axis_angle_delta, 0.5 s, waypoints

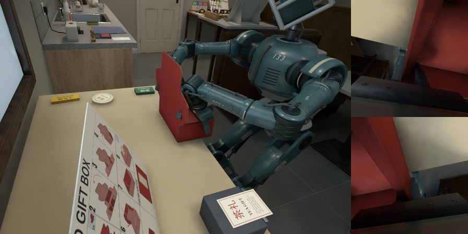R 432 -115 822, -34 0 -94, 1 -100 -1, 9. L 425 101 838, -38 -1 -93, 1 -100 0, 28. Base. Camera 819 694 1334, -34 -77 -54, -93 35 8

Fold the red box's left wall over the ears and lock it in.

right position: -0.2 0.0 -0.3; rotation: 0.16 0.99 -0.03 2.7; gripper: 0.0
left position: 0.1 0.6 0.1; rotation: 0.72 -0.58 -0.40 0.3; gripper: 1.4
base: 0.0 0.0 0.0
